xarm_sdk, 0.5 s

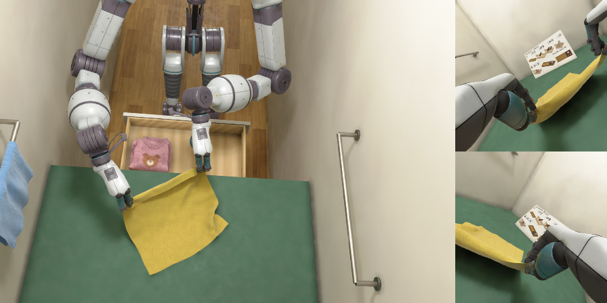R 717 -255 952, 31 13 -94, 86 39 33, 0, tips 22 49 154, 32 66 155, 6 63 153. L 578 11 953, 33 6 -94, -92 -19 -33, 0, tips 23 -51 152, 30 -70 153, 6 -64 154. Base. Camera 1246 -87 2385, -45 13 -88, 6 99 11
right.set_servo_cartesian([716.6, -254.7, 952.0, 160.5, 0.3, 114.5])
right.set_gripper_position(0)
right.move_thumb(22.2, 48.6, 153.8)
right.move_index(31.9, 65.7, 155.4)
right.move_middle(6.0, 62.6, 153.4)
left.set_servo_cartesian([577.7, 11.0, 953.0, -160.5, -0.3, -78.4])
left.set_gripper_position(0)
left.move_thumb(23.2, -50.8, 151.5)
left.move_index(30.3, -69.7, 153.1)
left.move_middle(6.1, -64.4, 153.5)
base.move(0.0, 0.0, 0.0)

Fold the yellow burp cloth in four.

right.set_servo_cartesian([702.4, -262.2, 957.8, 160.5, 0.3, 114.0])
right.move_thumb(24.3, 76.5, 142.6)
right.move_index(28.9, 46.7, 147.2)
right.move_middle(6.6, 56.2, 150.1)
left.set_servo_cartesian([563.6, 3.1, 958.8, -160.5, -0.3, -78.9])
left.move_thumb(24.2, -71.2, 142.8)
left.move_index(29.5, -57.1, 148.3)
left.move_middle(6.8, -58.1, 150.5)
